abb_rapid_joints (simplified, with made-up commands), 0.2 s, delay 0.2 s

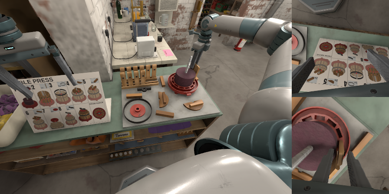R joints 113 70 -120 78 -81 84 -8, 579 -634 164, 0 0 -100, 24 -97 0, 33. L joints 112 35 -88 111 -68 97 -103, 520 143 334, 0 0 -100, 0 100 0, 128. Torso joints 668. Base. Camera 125 -36 609, 58 -28 -76, -44 -90 0
T_ROB_R: MoveAbsJ [112.9,69.6,-119.8,77.5,-80.7,83.6,-8.5], v10, fine, tool0;
T_ROB_R: g_MoveTo 32.8;
T_ROB_L: MoveAbsJ [111.8,35.5,-88.1,110.8,-68.2,97.0,-103.0], v10, fine, tool0;
T_ROB_L: g_MoveTo 128.0;
Set_torso [668.3];
Set_base [0.0,0.0,0.0];

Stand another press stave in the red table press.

T_ROB_R: MoveAbsJ [114.6,69.7,-119.1,77.5,-80.7,85.8,-8.5], v80, fine, tool0;
T_ROB_L: MoveAbsJ [111.8,35.5,-88.1,110.9,-68.2,97.0,-103.0], v10, fine, tool0;
Set_base [-0.1,-0.2,0.0];
